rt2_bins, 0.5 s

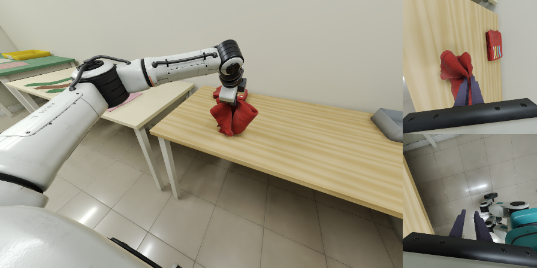R 266 -323 191, 0 0 -100, -92 39 0, 26. L 697 127 182, 65 -1 -76, 76 0 65, 8. Base. Head 24 40. Camera 148 35 454, 70 31 -64, 41 -91 0

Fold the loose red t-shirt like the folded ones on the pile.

0 128 128 128 128 128 128 203 104 128 107 128 112 129 245 128 128 128 128 128
